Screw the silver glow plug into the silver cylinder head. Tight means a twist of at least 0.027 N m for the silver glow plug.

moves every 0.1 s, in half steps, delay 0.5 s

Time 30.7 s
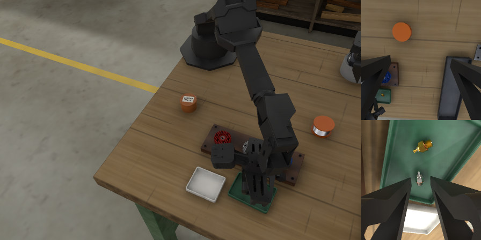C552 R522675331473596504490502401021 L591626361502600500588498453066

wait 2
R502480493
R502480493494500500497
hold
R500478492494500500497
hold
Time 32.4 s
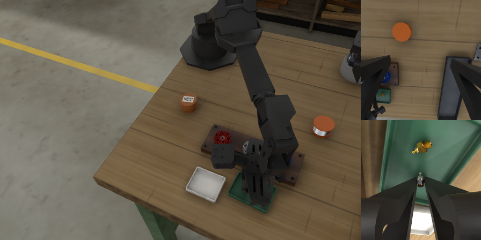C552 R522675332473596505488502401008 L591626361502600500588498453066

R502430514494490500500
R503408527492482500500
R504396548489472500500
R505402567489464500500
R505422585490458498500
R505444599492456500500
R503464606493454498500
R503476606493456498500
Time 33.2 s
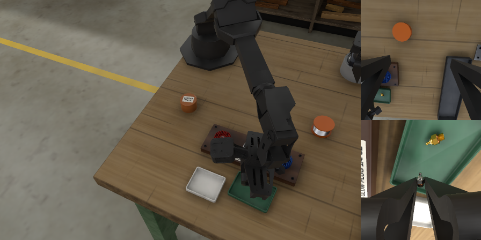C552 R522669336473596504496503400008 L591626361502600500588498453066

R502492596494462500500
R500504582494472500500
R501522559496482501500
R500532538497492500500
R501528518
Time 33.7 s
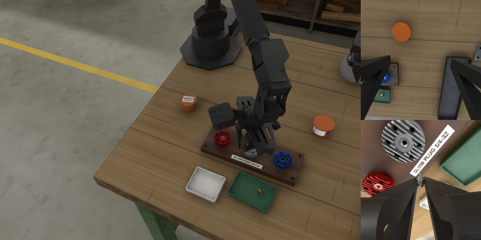C552 R523663356474596495527502404008 L591626361502600500588498453066

R501514507
R501504501
hold
hold
hold
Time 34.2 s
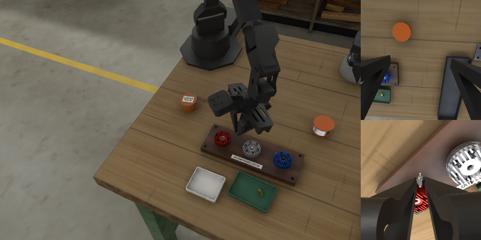C552 R522669369474596492538503407008 L591626361502600500588498453066

R503500497
R506502497497498500500
R506506497497496500500
R506508497
R504506499499496501500
R503502500499498501513
hold
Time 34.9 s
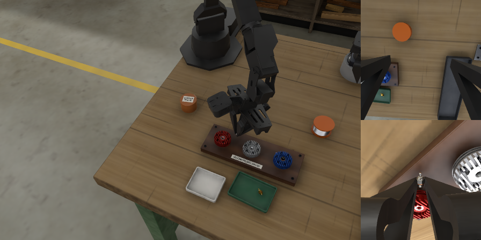C552 R522671369475596491538502407008 L591626361502600500588498453066

hold
hold
hold
hold
R503494497496500504500
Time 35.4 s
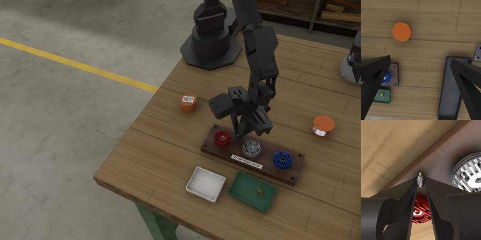C552 R523672369474596491539502408016 L591626361502600500588498453066

R501490499494500511500
R500488500491500522500
R500488500489498532500
R501488501487498539500
R501490499484498542500
R501490499483498543500
R502490496483498543500
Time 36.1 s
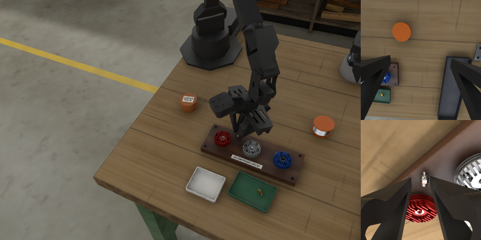C552 R523672370471595490538502408021 L591626361502600500588498453066

R503488492483498543500
R508484488481498542500
R508482485480498543500
R509482483480500540500
R509484486482500536500
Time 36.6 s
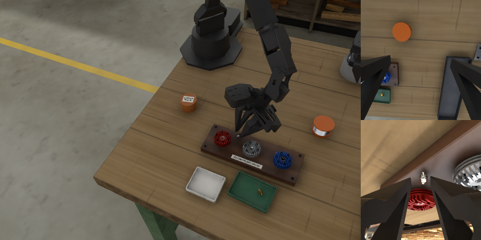C552 R523670370448583481536502407021 L591626361502600500588498453066

R508486488485500528500
R506488489489498518500
R505490490493498510500
hold
hold
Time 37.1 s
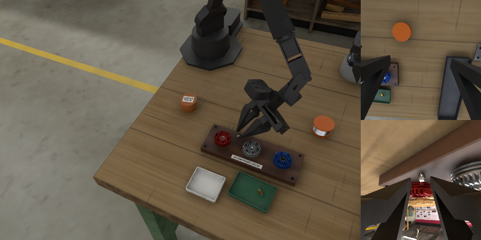C552 R524670369426562474535502406021 L591626361502600500588498453066

hold
R502496496497498500500
R499502499499498501500
R497506500
R496508501501500501500
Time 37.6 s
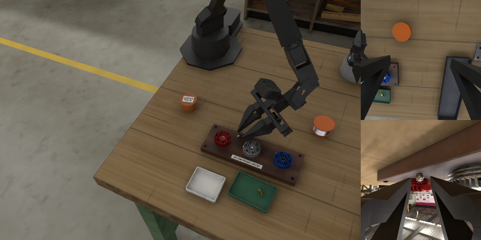C552 R524670369420553471535502406021 L591626361502600500588498453066

R497504500500500500500
hold
hold
R497502500500500500497
hold
R497502500500500500497
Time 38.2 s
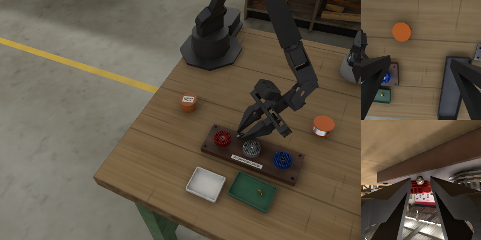C552 R524670369420552471535502407021 L591626361502600500588498453066

hold
R496502501500500500497
hold
R496502501500500500497
hold
R496502501501502499497
hold
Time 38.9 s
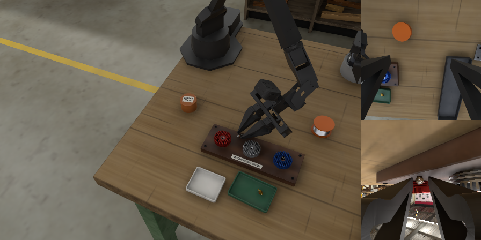C552 R524670369420552471536502407015 L591626361502600500588498453066

R496502501501502499497
hold
hold
hold
hold
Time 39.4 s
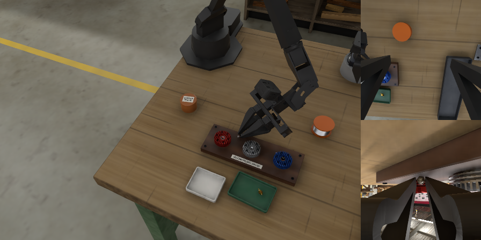C552 R524670369420552470536502407010 L591626361502600500588498453066

hold
R497492500500502494500
R497482500500500489500
R500470494502500479500
R503460489503500470500
R505452485504502463500
R506452483506502456500
R508454482506500454500
R511456479506500454500
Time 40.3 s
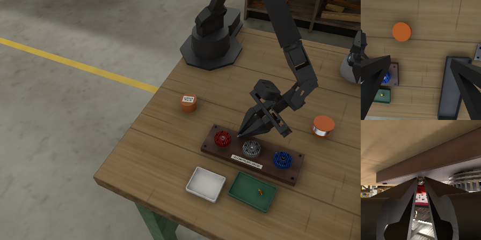C552 R524670369422556471536503407008 L591626361502600500588498453066

R511460476506500454500
R512462475506502454500
R512464472505502452500
R514466471505502452500
R512474472509502454500
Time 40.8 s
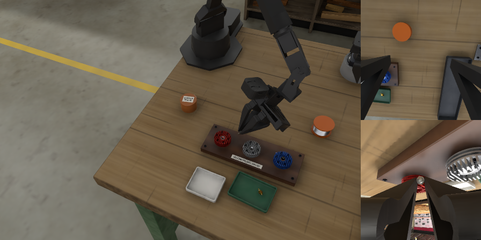C552 R524666368437574477537504407008 L591626361502600500588498453066

R512482475512504454500
R512484475513504455500
R511484476513504455500
R511486476513502455500
R512484475512502454500
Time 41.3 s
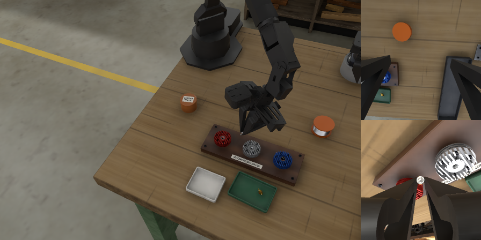C552 R526665365464592488539503408008 L591626361502600500588498453066

R512484475510502455500
R512484475510502455500
R511486476510502455500
R509486475513502455500
R508488476513502455500
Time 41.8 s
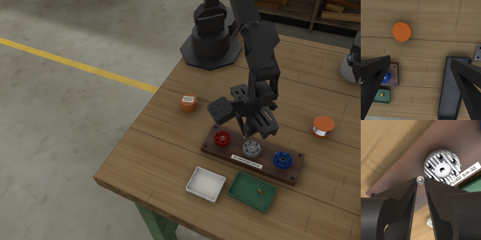C552 R527664362493600500539502408008 L591626361502600500588498453066

R508488476513502455500
R508488479512502457500
R508490479510502458500
R506492480508502465500
R505494482507502472500
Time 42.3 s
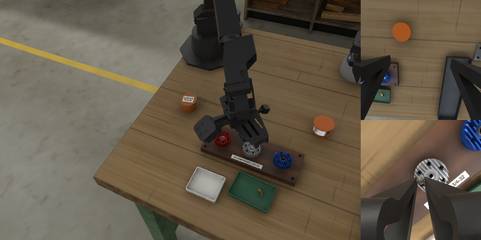C552 R529664360523597511540501408008 L591626361502600500588498453066

R505498487504502480500
R505500493
R503498494499500496500
hold
R502494496
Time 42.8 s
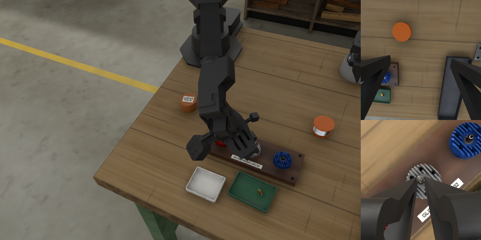C552 R530665357547586519539500408008 L591626361502600500588498453066

hold
hold
R502492493
R502494490496498501500
R503498492
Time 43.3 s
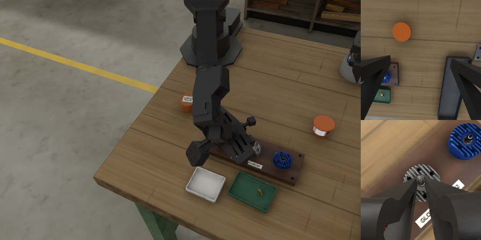C552 R530666357551584521538500408008 L591626361502600500588498453066

R503500492
R503502494
R504504499
R504504499499500499500
R506506500
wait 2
